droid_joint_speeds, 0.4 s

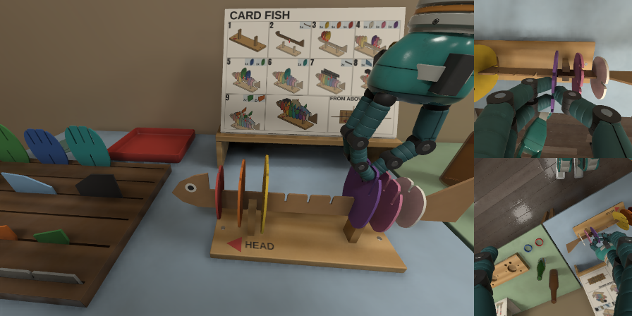R joints -18 147 61 98 -36 97 139, 316 -196 485, 0 0 -100, 0 100 0, 126, tips 0 -75 146, 12 74 147, -12 74 147. L joints 89 28 -74 83 -94 92 7, 456 6 140, -3 7 -100, 42 -91 -8, 0, tips 0 8 145, 12 -7 146, -12 -7 147. Torso joints 487. Base. Head 32 32. Camera 184 47 283, 72 44 -53, 52 -85 0

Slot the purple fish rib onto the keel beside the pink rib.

[0.00, 0.00, 0.00, 0.00, 0.00, 0.00, 0.00, 0.00, 0.000, 0.000, 0.000, 0.000, 0.000, 0.000, 0.000, 0.000, 0.000, -0.04, -0.02, -0.03, -0.02, -0.04, -0.05, -0.01, 1.00, 0.000, 0.000, 0.000, 0.000, 0.000, 0.000, 0.000, 0.000, 0.000, 0.000, 0.000, 0.000, 0.000, 0.00, 0.00]
